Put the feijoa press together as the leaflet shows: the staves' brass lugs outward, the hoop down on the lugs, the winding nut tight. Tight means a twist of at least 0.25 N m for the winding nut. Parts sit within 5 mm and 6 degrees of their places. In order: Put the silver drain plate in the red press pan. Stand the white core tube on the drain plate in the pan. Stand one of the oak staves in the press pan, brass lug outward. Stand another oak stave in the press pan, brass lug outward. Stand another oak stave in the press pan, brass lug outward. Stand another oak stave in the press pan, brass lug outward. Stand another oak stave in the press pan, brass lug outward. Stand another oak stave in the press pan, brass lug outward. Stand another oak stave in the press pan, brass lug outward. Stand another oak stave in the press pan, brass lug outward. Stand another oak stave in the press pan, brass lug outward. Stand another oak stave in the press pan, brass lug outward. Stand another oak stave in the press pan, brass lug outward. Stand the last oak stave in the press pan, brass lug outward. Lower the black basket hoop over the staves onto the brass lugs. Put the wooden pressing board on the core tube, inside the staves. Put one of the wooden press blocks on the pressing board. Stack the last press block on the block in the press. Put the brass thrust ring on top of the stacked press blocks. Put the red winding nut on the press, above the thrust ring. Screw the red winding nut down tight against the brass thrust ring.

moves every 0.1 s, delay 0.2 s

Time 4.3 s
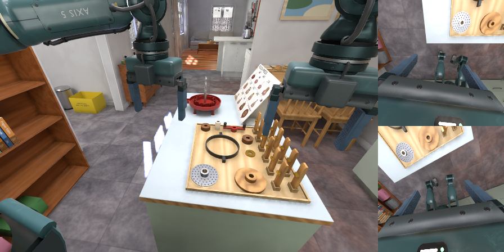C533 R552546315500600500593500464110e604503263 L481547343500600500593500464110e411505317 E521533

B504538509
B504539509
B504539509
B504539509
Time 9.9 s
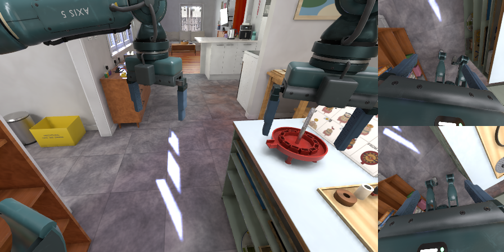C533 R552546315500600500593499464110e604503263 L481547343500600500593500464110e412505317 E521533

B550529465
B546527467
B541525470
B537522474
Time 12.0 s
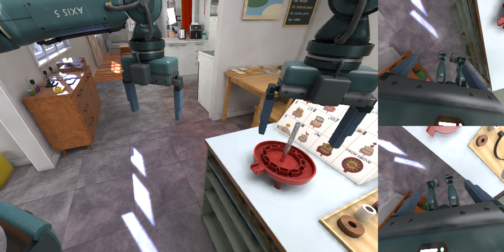C533 R549546317500600500595499467110e603502267 L476547342500600500595500467110e408505314 E519534

E360515
E352516
E356516
E370514
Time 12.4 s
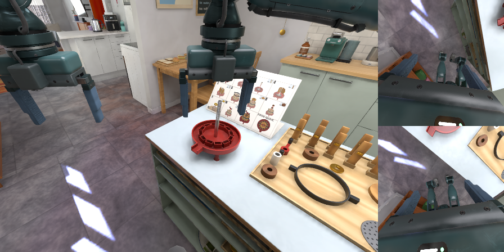C536 R505545331501600500599499514110e576502311 L430546320500600500599500514110e382504264 E492537

E395511
E428508
hold
hold
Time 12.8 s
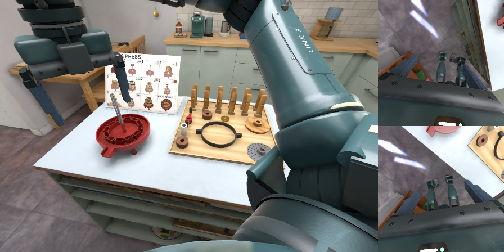C540 R450544319501600500575499567110e520501342 L393545268500600500575500567110e385503195 E458540

hold
hold
hold
hold
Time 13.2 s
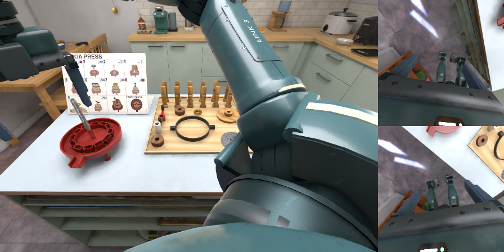C541 R439543312501600500565499576110e506500344 L390545254500600500565500576110e391503180 E450541

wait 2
R500500498498501500500
R499501493495502501500
R498502489492504502500
R498502484489505502500
R498500479485507502500e504506505
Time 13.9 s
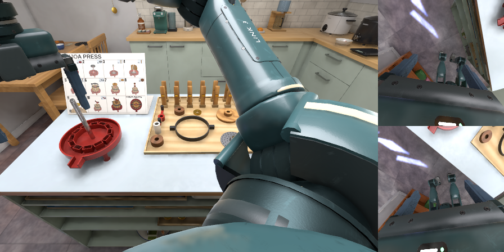C541 R439544310499600495567504574110e506501344 L390545253500600500565500576110e391503180 E450541

R497497475480509502500e506508507
R496494472477512501500e506511508
R495489469474514500500e506513509
R495482467470516499500e508515510
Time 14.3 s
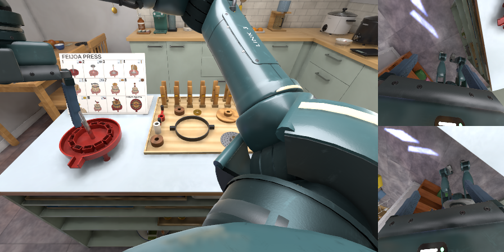C541 R438543300494595470575524562110e507504347 L390545253500600500565500576110e391503180 E450541

R494475468467518497500e510517511
R493468473463520494500e511519511
R491459479460522491500
R490452486458523488500
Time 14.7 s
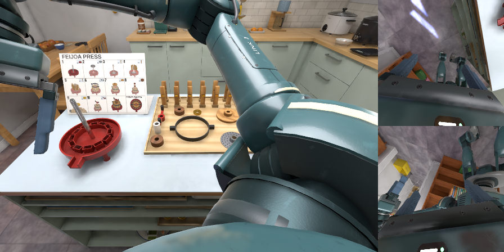C541 R435534286484573433588542524110e511510351 L390545253500600500565500576110e391503180 E450541

R488447497455523484500
R485445511452523481500
R483446525449522478500e518521508
R482450540447520475500
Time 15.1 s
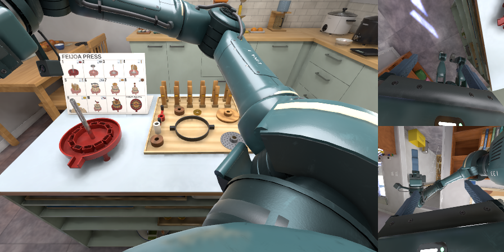C541 R430512282464524410593519468110e516519355 L390545253500600500565500576110e391503180 E450541

R482457554445519472500
R482470566442517470500
R483485576440515469500
R486502581440514469500
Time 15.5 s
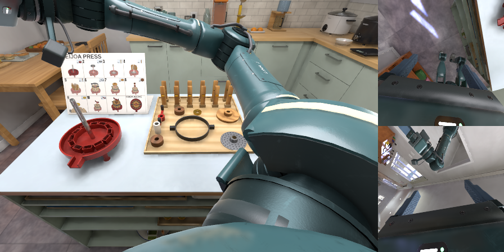C541 R422492302436474428572448454110e525528358 L390545253500600500565500576110e391503180 E450541

R491519581439513468500
R497536579438512468500
R506553574437512469500
R516568566437513470500e532517495
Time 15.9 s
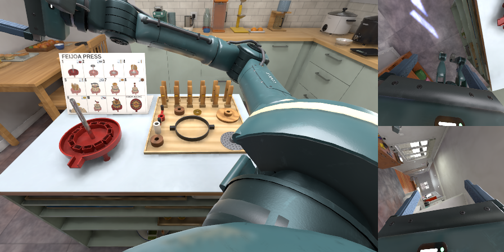C541 R417496337409467477530406518110e536537359 L390545253500600500565500576110e391503180 E450541

R529579556437515470500e537515492
R545585547440518470500e541509489
R560584538446521472500e546501484
R568573530455523475500e548497480
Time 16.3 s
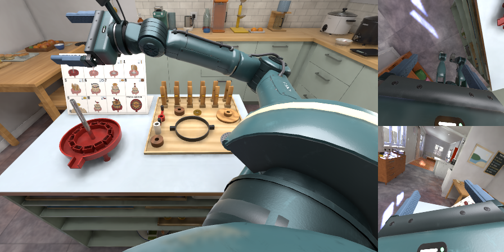C541 R427528364401509513508455589110e551544357 L390545253500600500565500576110e391503180 E450541

R571558523466524479500e544488478
R570547518474523481500
R567537514480522483500
R564530510484521484500e529479476
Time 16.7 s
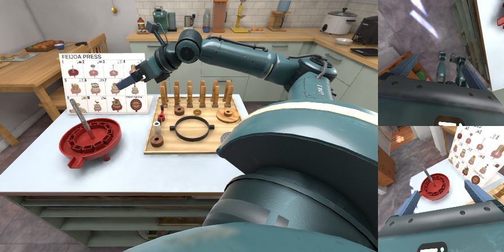C541 R458557376420554526536509593110e572542348 L390545253500600500565500576110e391502180 E450541

R561523506487520485500e523475477
R557517503489519485500e520474478
R552513499491518486500e514475480
R547509497493517487500e512476481
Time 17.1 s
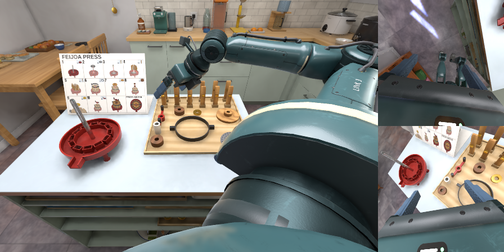C541 R486569380445577532566517573110e586532338 L390545253500600500565500576110e391502180 E450541

R542506495494515488500e508477483
R537503495494514489500e505479486
R532501495495512491500e503481487
R526500494497510492500e502483489
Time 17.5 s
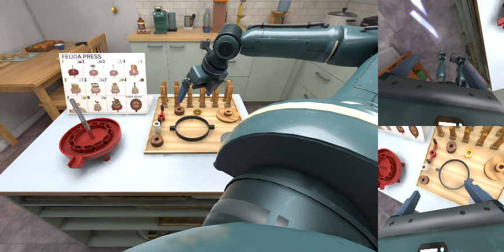C541 R506573378469589533585510552110e591521329 L390545253500600500565500576110e391503180 E450541

R521500495498508493500e501486491
R517500496498507495500e500489493
R512499497498505496500e500492495
R506499498
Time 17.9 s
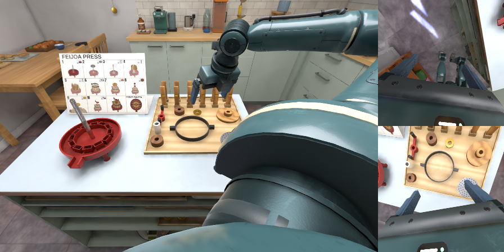C541 R517573376484593533592502539110e592513324 L390545253500600500565500576110e391502180 E450541

R502500500500501499500
hold
hold
R500500500
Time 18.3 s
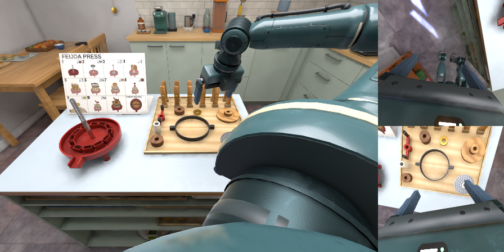C541 R520572375488594532594500535110e592511322 L390545253500600500565500576110e391503180 E450541

R500500500500499500460
R499503498499497500460
R498507497498494499460
R495515494497487498460
R493522492495479497460
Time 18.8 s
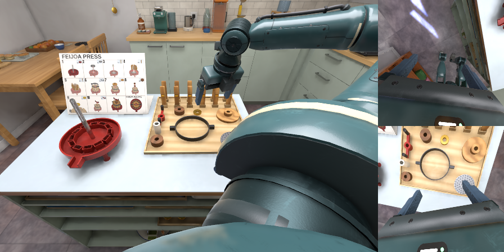C541 R519573375487594531592500538096e592511322 L390545253500600500565500576110e391503180 E450541

R492528489494474496460
R492532488493471495460
R491533487494469493461
R492533487495469493500
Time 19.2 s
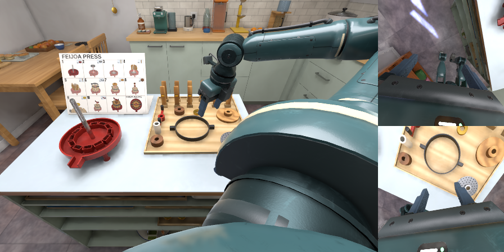C541 R516584370484597518575500567060e591515326 L390545253500600500565500576110e391503180 E450541

R492533488496469492500
R493533489496469491500
R494533489497471492500
R494532491499475493500
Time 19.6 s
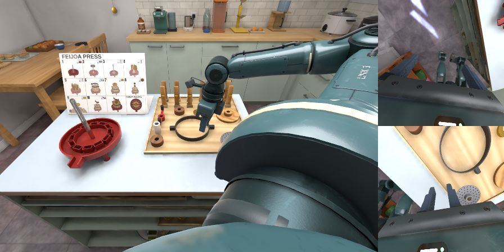C541 R513599365491599504535500594025e586524335 L390545253500600500565500576110e391503180 E450541

R496531494500481495500
R497530496500488497500
R499523498500495498500
R500515500
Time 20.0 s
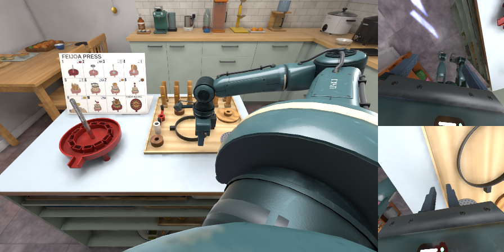C541 R511613361499600500502500600025e581536342 L390545253500600500565500576110e391503180 E450541

R500507500
hold
hold
R500504499
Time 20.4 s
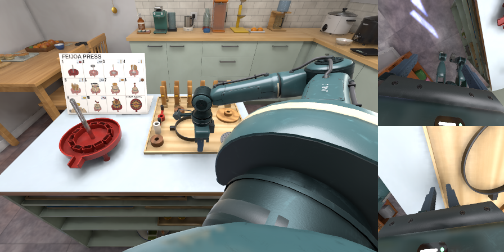C541 R510619361501600500499500600025e579540344 L390545253500600500565500576110e391503180 E450541

R500508499
R500513499501499500500
R500516499
R500513500
R500508501
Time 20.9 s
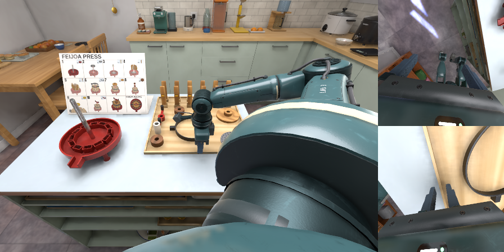C541 R510622361501600500499500600025e579541344 L390545253500600500565500576110e391503180 E450541

R500504500
hold
hold
R500501500500500500474
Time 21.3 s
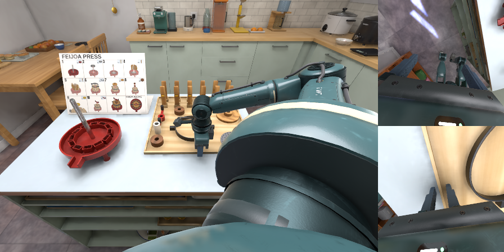C541 R510626361501600501498499600025e578543344 L390545253500600500565500576110e391503180 E450541

hold
hold
R500501499499500500500
hold
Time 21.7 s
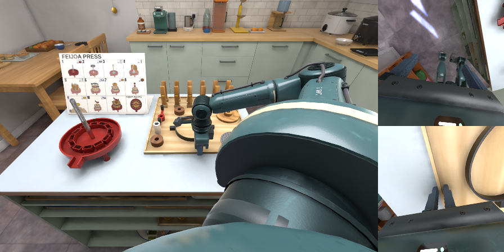C541 R510626361501600501499499600010e578543344 L390545253500600500565500576110e391503180 E450541

hold
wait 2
R500501496
R500501492
R500501486
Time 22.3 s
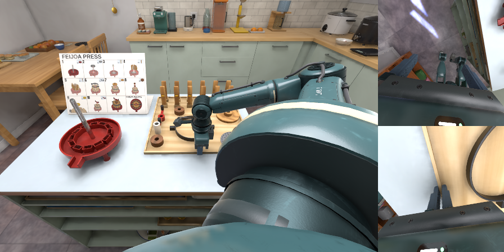C541 R510626361501600500499500600007e578543344 L390545253500600500565500576110e391503180 E450541

R501501481
R501501480499500500500
R500501482
R500501484
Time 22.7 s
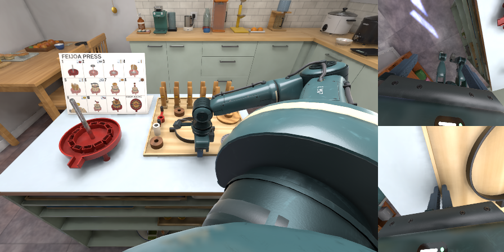C541 R511626357500600501499499600007e579542344 L390545253500600500565500576110e391503180 E450541

R500501487
R500501491
hold
hold
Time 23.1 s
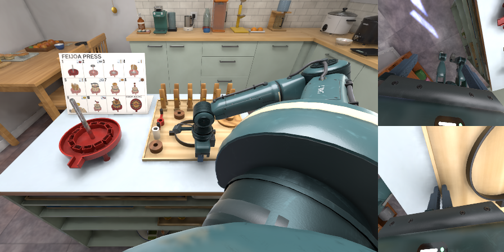C541 R511626352500600501499499600007e579541344 L390545253500600500565500576110e391503180 E450541

hold
R501501497499499500515
hold
hold
R500501501
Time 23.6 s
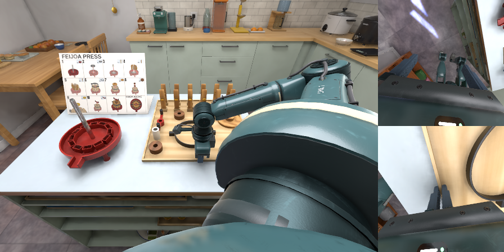C541 R511626351500600501499499600009e579541344 L390545253500600500565500576110e391503180 E450541

hold
hold
hold
hold
R500495501500500500535
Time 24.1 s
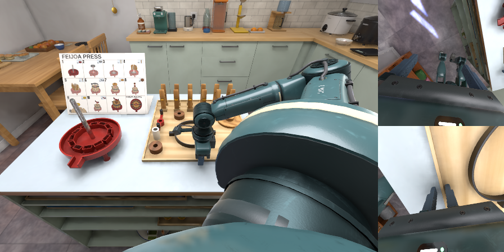C541 R511626350500600500498500600021e579541344 L390545253500600500565500576110e391503180 E450541

R501489501
R503482501500501502500
R508478503500503505500
R518479509500506511500
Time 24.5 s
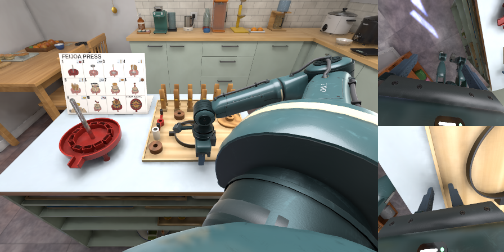C541 R511623350500600500499500600040e579540343 L390545253500600500565500576110e391503180 E450541

R528482513500508518500e520436464
R535485517501510522500e521444456
R539487521503512524500e523466453
R537489522504511522500e527490455
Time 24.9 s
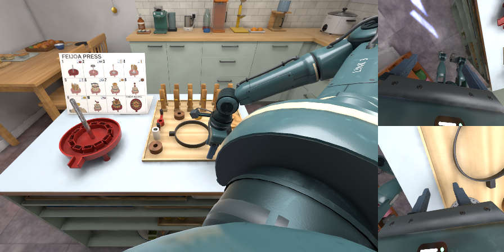C541 R521614355480598501509500600056e586519334 L390545253500600500565500576110e391503180 E450541

R534490520505510520500e530511456
R531492517505509518500
R529497515505508516500
R523503512504506514500
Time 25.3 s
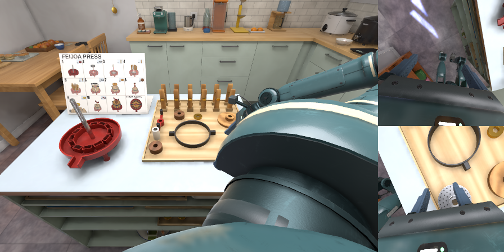C541 R537609364451586514526499597056e598512313 L390545253500600500565500576110e391503180 E450541

R515511508502504509500
R508515504501502505500
R502513501501501502500
R500508500
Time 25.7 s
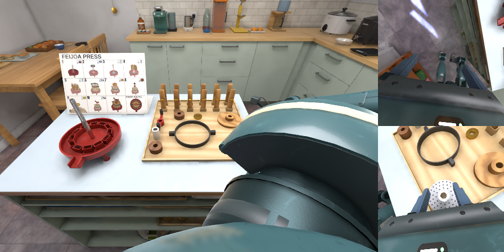C541 R546612368438575523534500594056e606527301 L390545253500600500565500576110e391503180 E450541

R500504500
hold
hold
R500504500500500499500
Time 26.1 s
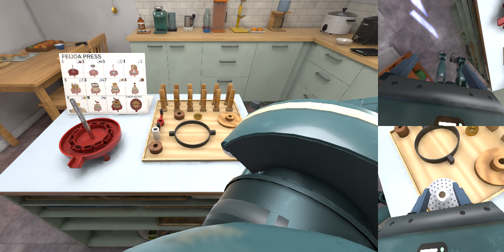C541 R546615368437574524535499594056e607530301 L390545253500600500565500576110e391503180 E450541

R500510499499501499500
R501516499499501499500
R501518500
R500514501
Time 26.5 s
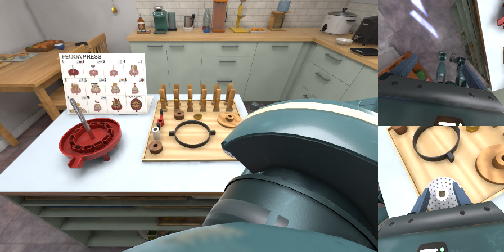C541 R546618368438575523535500594056e607531302 L390545253500600500565500576110e391503180 E450541

R500509500
R500505500
hold
hold
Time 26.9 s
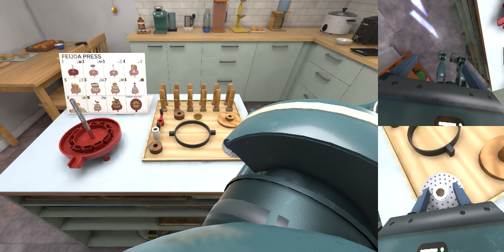C541 R546624368439575523535500594056e606534304 L390545253500600500565500576110e391503180 E450541

R499500499500500500468
hold
R500500499
hold
hold
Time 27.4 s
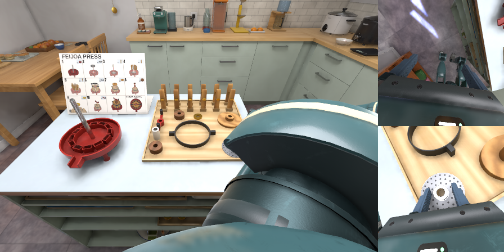C541 R546624368439575523535500594046e606535304 L390545253500600500565500576110e391503180 E450541

hold
hold
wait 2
Re502505495
Re504513489
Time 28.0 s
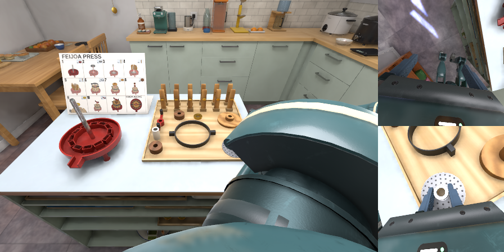C541 R546624368439575523535500594033e607535304 L390545253500600500565500576110e391503180 E450541

Re504515489
R500498500e502514489
R500492500e502504492
R496484500e502494496
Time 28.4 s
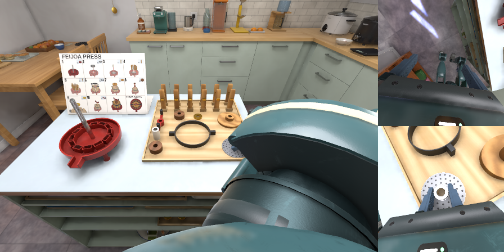C541 R546624368439575523535500594033e608539300 L390545253500600500565500576110e391503180 E450541

R487476500500501500500
R475471500
R462472500500502500500
R452475500500502500500
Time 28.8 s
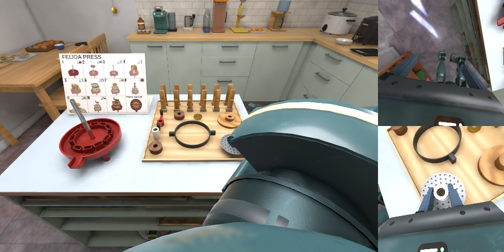C541 R542617368439576524536500593033e608537298 L390545253500600500565500576110e391503180 E450541

R447477500500502500500
R447477500500503500500e480474536
R449478500500503501500
R451478500
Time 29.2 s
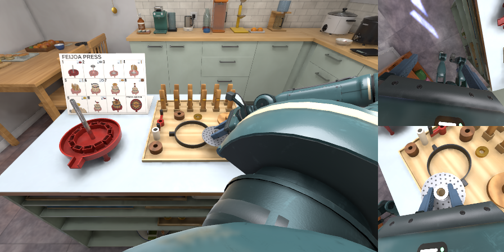C541 R521606368441576526539499592033e603525310 L390545253500600500565500576110e391503180 E450541

R449478500500502501500
R448477501500504501500
R447476501
R448476502501503501500
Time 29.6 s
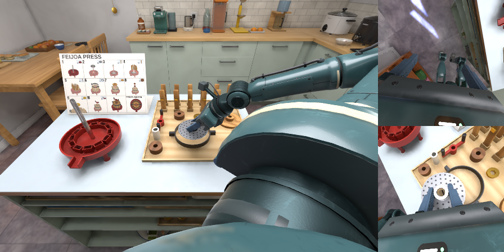C541 R498596368441576527542500591033e595522324 L390545253500600500565500576110e391503180 E450541

R448476501501503501500
R447476501500503501500
R447476501500503500500
R447477501500503500500
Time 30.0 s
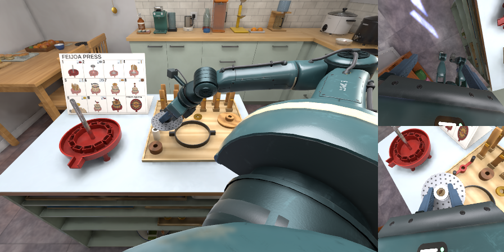C541 R475586369442575531546499589033e583536340 L390545253500600500565500576110e391503180 E450541

R447477500500502501500
R447477499500502501500
R447477499500502501500e438508515
R448477500501502501500
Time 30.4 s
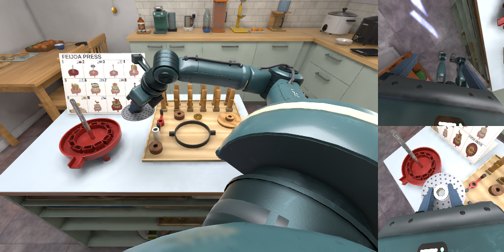C541 R451576369443575533549500587033e560549354 L390545253500600500565500576110e391503180 E450541

R448476500501502500500
R447477499500502500500
R448478500500502501500
R451480500500502501500
